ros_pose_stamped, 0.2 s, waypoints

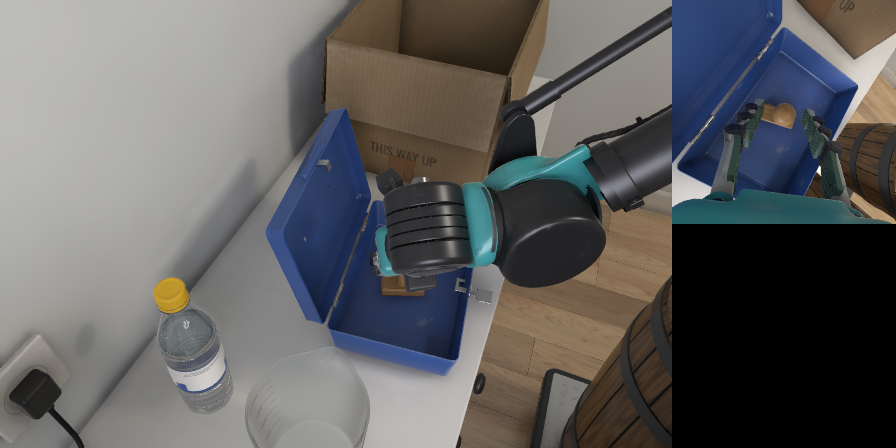R 15 557 871, 52 18 -84, 48 -87 11, 58. Camera -450 448 1436, 63 29 -72, 41 -91 -1
pose: {position: {x: 0.0147, y: 0.5569, z: 0.8706}, orientation: {x: -0.924, y: -0.254, z: -0.285, w: 0.020}}
gripper: {position: 0.0579}

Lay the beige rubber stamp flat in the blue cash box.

pose: {position: {x: 0.0132, y: 0.5563, z: 0.8703}, orientation: {x: -0.907, y: -0.212, z: -0.361, w: 0.054}}
